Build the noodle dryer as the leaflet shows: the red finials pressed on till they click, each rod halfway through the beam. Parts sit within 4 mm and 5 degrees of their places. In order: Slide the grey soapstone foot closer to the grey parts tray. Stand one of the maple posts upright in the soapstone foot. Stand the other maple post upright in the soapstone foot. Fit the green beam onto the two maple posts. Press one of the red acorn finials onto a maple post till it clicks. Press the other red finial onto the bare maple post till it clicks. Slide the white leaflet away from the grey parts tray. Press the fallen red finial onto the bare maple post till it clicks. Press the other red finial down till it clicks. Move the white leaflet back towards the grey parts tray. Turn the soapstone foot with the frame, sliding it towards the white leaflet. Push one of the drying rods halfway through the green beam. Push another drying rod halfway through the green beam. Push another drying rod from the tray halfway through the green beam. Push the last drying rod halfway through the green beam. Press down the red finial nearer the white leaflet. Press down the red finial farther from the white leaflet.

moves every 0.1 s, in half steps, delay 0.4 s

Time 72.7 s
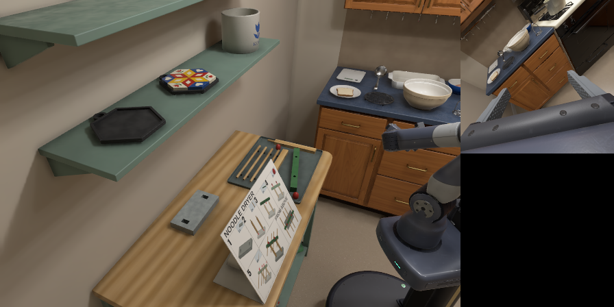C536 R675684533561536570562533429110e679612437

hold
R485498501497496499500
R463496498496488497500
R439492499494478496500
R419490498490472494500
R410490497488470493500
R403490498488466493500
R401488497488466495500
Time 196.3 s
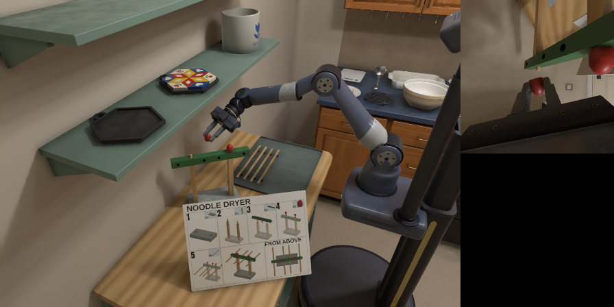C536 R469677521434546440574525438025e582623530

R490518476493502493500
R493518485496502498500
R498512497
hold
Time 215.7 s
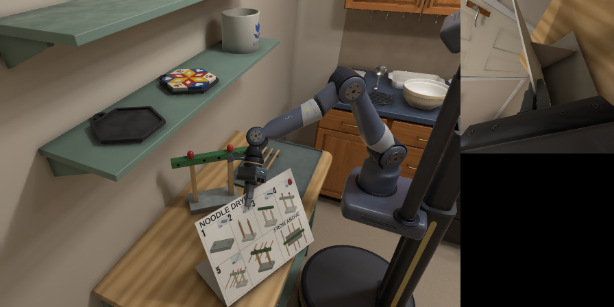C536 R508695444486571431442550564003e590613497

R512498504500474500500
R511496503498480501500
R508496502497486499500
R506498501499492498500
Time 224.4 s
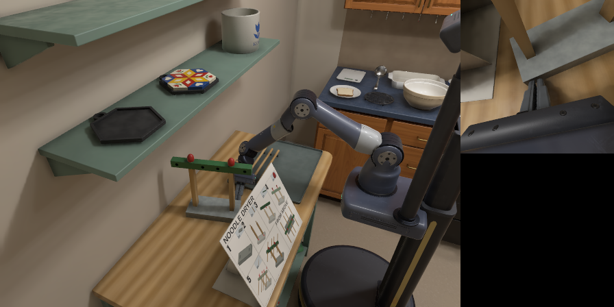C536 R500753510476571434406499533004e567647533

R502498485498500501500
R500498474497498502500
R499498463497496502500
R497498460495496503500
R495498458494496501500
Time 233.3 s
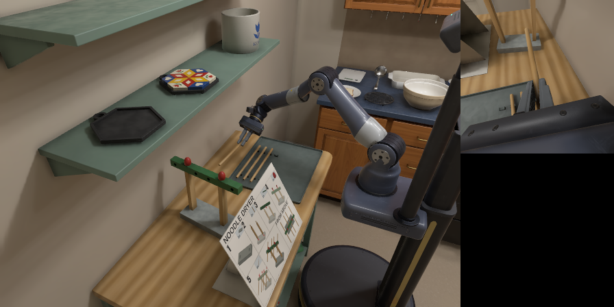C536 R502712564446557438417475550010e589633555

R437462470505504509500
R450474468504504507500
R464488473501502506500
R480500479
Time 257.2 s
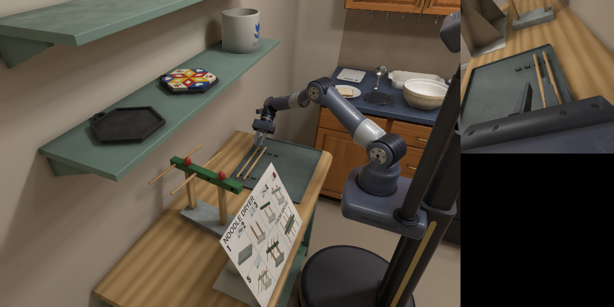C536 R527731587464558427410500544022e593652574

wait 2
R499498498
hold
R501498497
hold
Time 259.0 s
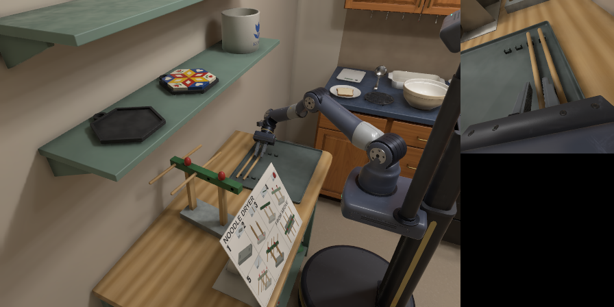C536 R528750588465559427410500544022e591664577

R502498499500500500478
hold
hold
hold
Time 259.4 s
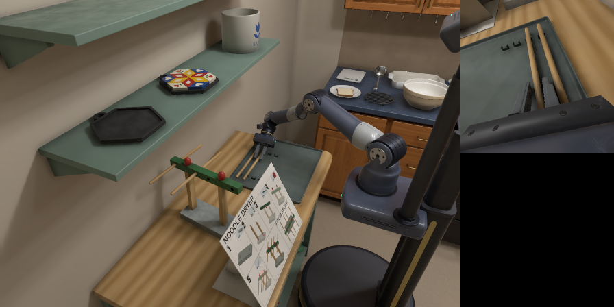C536 R528752588464559427410500544022e591667578

R500494500
R500480500
R500462500
R501454497
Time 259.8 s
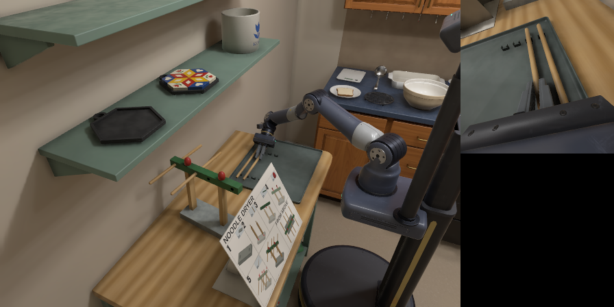C536 R528752588464559427410500544010e591667578

R502458496
R502474499
hold
hold
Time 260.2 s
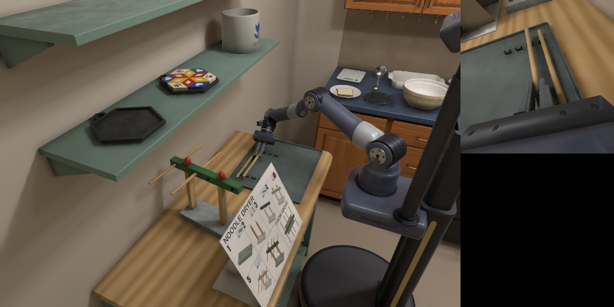C536 R528747588464559428410500544010e591664577

hold
R497484480
R489466462500502500500
R483450445500504500500
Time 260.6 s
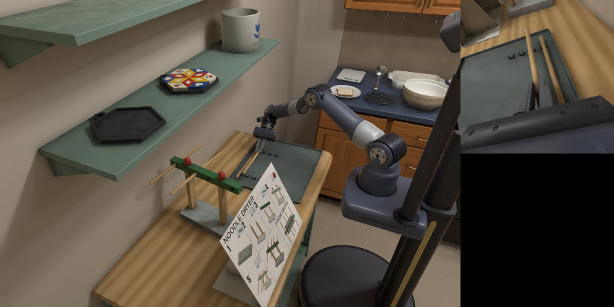C536 R528743588465559427410500544010e592660576

R481442434500504500500
R477434428500506500500
R475432424
R476432423500504500500
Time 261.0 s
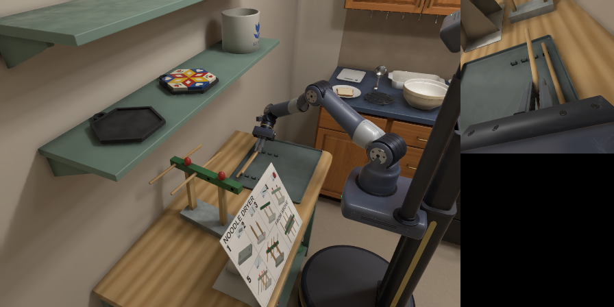C536 R526737581463559428411500545010e591651572

R477432425500506500500
R477430425500506500500
R476432426500504500500
R475432424500504500500
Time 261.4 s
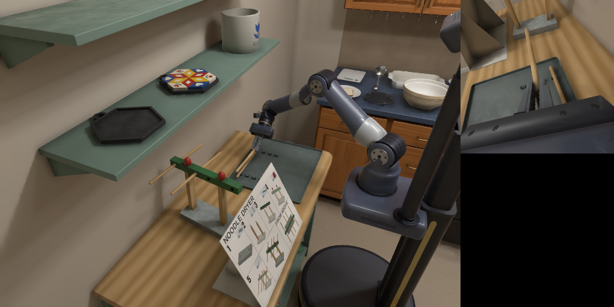C536 R521724567461559429412500548010e591639564

R477432425500506500500
R477434425498506501500
R477440428498504501500
R477456436500504500500
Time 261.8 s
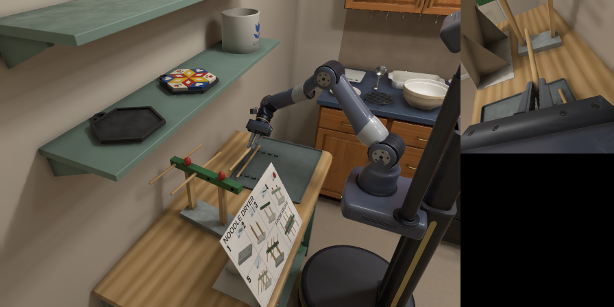C536 R514708549458560432415500552010e593622548

R478472445
R481488458
R486498473
R494500487
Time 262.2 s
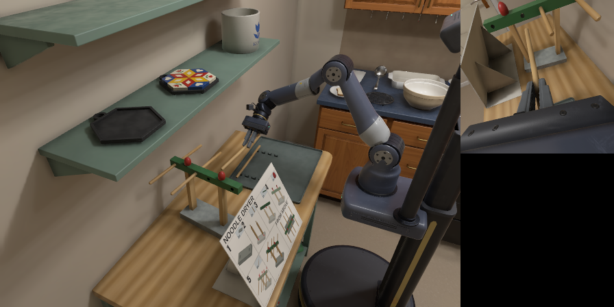C536 R509696534456559433417500555010e596615539

R500500496
hold
hold
hold
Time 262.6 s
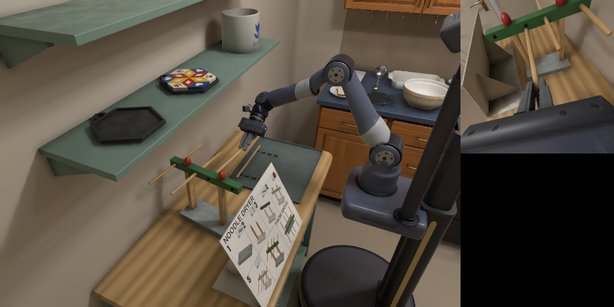C536 R505694526455559433417500556010e595613533

hold
hold
R504498502
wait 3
R497496495
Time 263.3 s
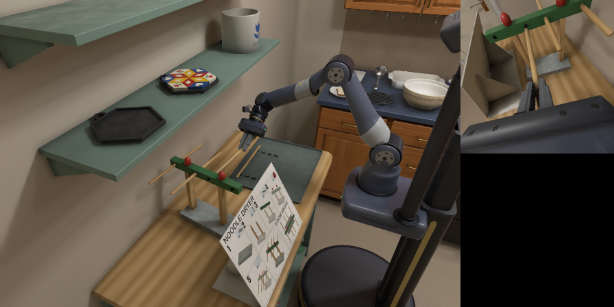C536 R505695526455559433417500556010e595614533

R492494491
R492496486
R493498488
R493498488
R493498485
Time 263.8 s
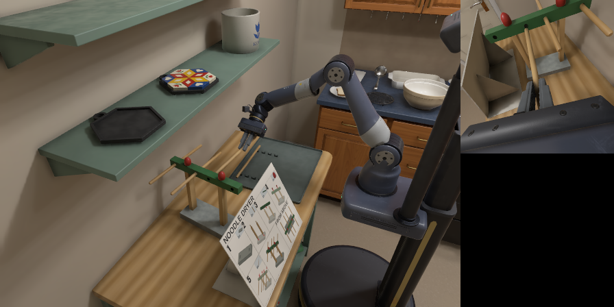C536 R505694526455559433417500556010e595614533

R492500484
R492500484
R494498487
R498498492500502500500
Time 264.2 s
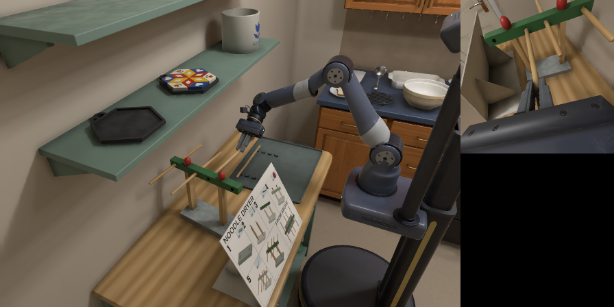C536 R503694523455559433417500556010e594614532

hold
hold
R484496474
R468496447
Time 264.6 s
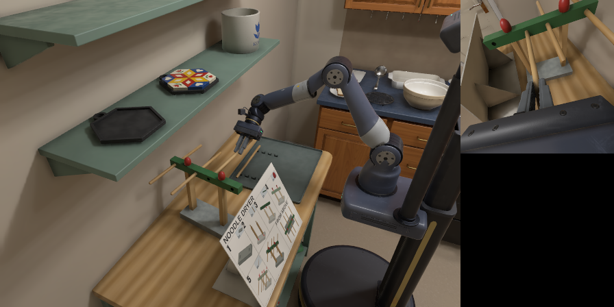C536 R500694520455559433417500556010e593614530

R456498428
R450498423
R448498419
R451500424
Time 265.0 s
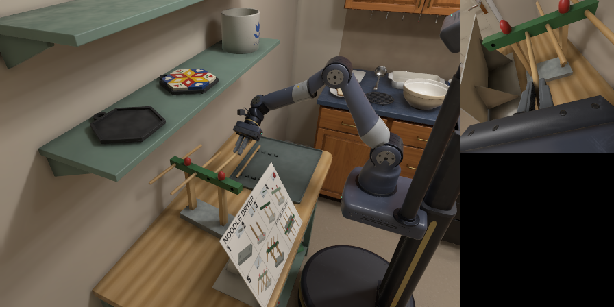C536 R499694518454559433417500556010e592614529

R459498436
R470498451
R482498471
R492498486
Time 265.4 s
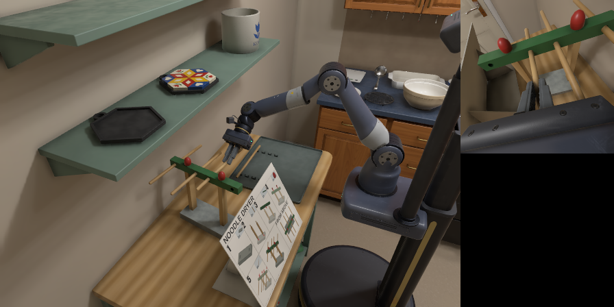C536 R487694499455559433417500556010e585618520

hold
hold
hold
hold
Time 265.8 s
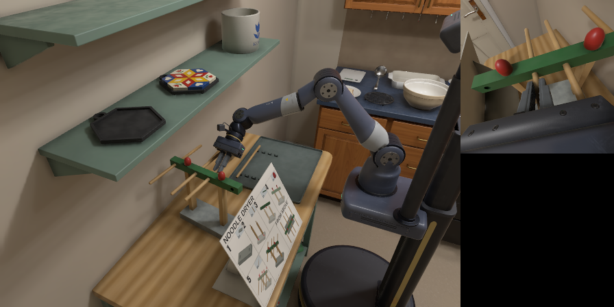C536 R480694489454559433417500556010e581621517

hold
hold
hold
R503496501500500500512
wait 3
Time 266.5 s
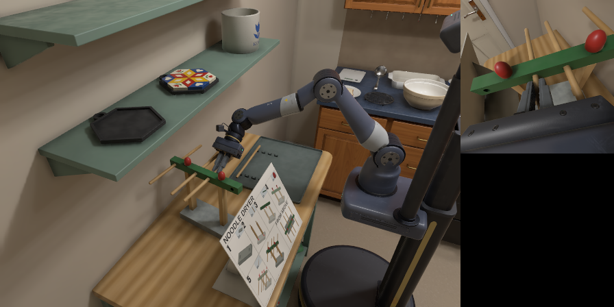C536 R480694489454559433417500556010e581621517

R505490504
R508476509
R515462521500498500500
R520456537
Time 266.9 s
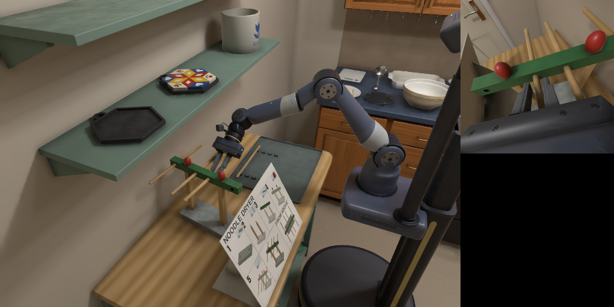C536 R480694489454559433417500556022e581621517

R526460554500498500500
R532470574502498499500
R537482587502496499500
R540492595502496499500
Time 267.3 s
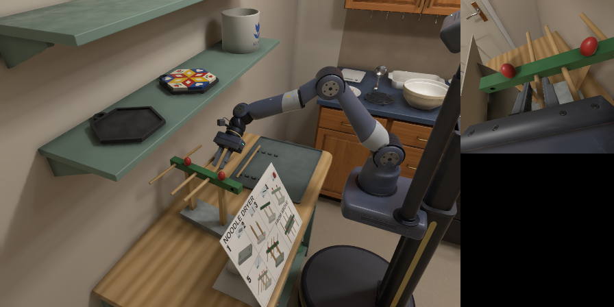C536 R482687493455559433417500556022e585618519

R538504596502496499500
R539512598503496498500
R539520598503496498500
R539524594502496499500
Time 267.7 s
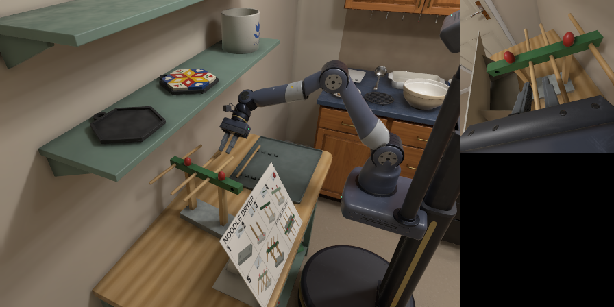C536 R489683512457560433416500554022e589616526

R538530592502496499500
R538538592502496499500
R536544588502496499500
R536550588503496498500
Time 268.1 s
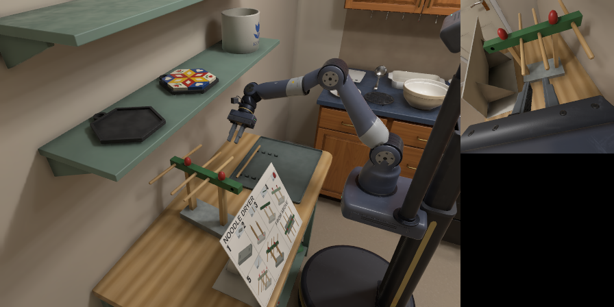C536 R497687533459562433414500552022e591618536

R534552582503496498500
R533556581502496499500
R532560579502496499500
R533564576
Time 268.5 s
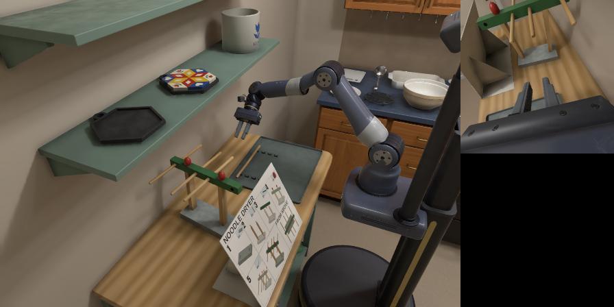C536 R504696551462563433413500549022e590623545

R532566574503498501500
R531570573504496500500
R528570569
R526570566502498499500
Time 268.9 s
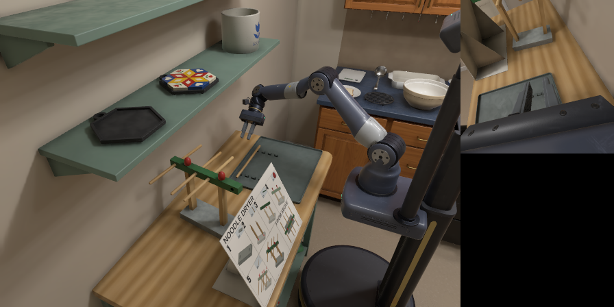C536 R512710571465565432412500547022e589636559

R523562556502498499500
R519552542
R512532528
R506512510
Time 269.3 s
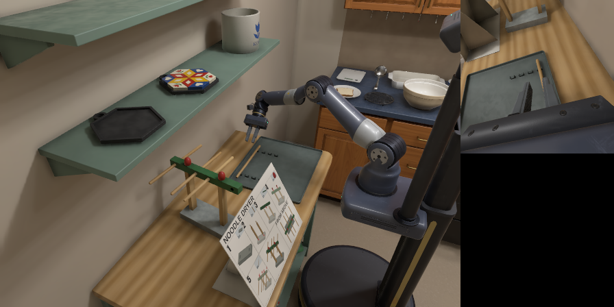C536 R517724585466566433411500545022e589647568

R503502501
hold
hold
hold
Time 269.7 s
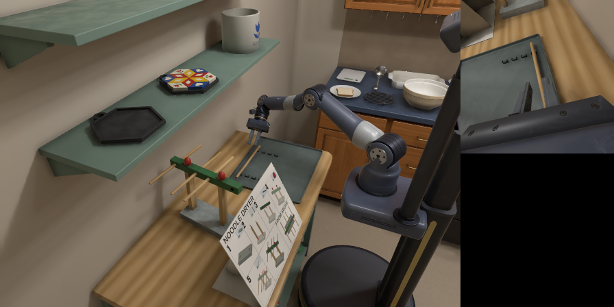C536 R520734594467566433410500544022e590660574

hold
R498498497
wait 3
R503516498
R503534498
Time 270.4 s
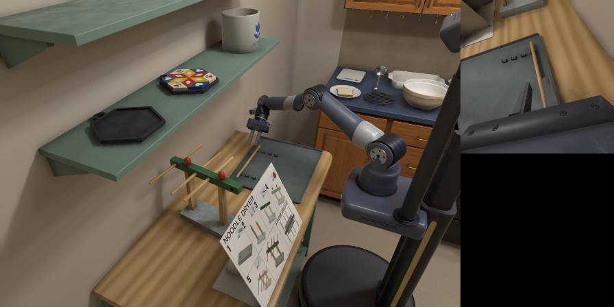C536 R520734593467567433410500544022e589659574

R503546498
R503552498
R503552498
R501544497
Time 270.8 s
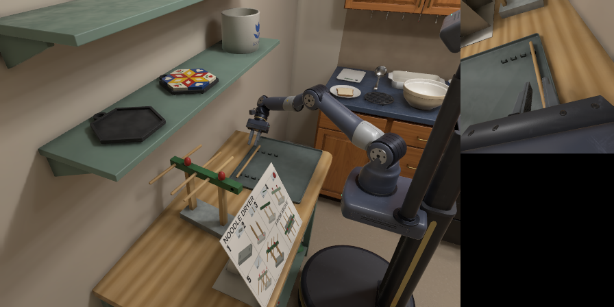C536 R520735593467567433410500544022e589660574

R500532496
R500524496
R501512497
R502502499
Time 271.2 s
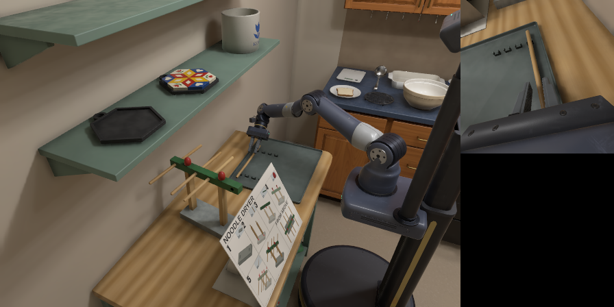C536 R520747593467567433410500544022e588667576

hold
R502498499502498499478
hold
R502498499500500500500
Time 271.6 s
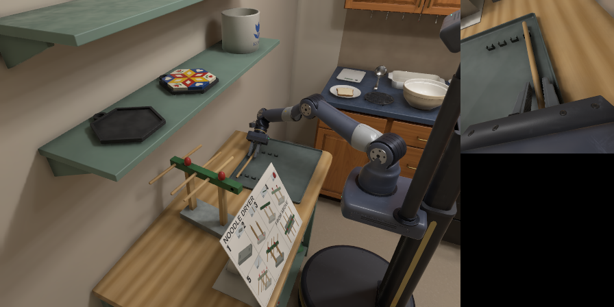C536 R520752593467567433410500544022e588671576

hold
hold
hold
R500488500
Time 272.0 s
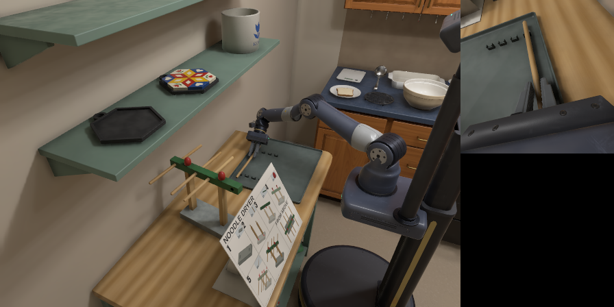C536 R520752593468567433410500543011e587671576

R502470499
R502458499
R501456497
R501466497
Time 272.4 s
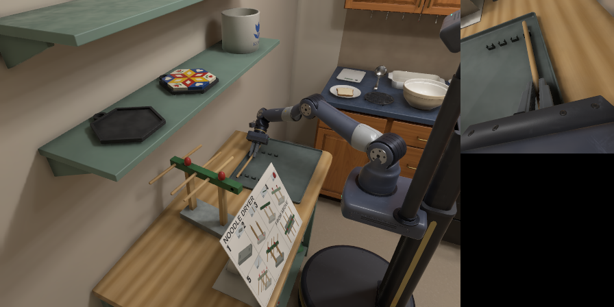C536 R520752593468567433410500544010e588671576

R502482499
hold
hold
hold
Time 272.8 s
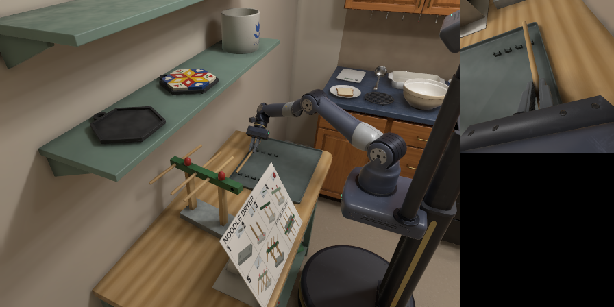C536 R520743593468567433410500544010e588665575

hold
R504486479
R506472456499502498500
R510456435498504497500
R512448424496504493500
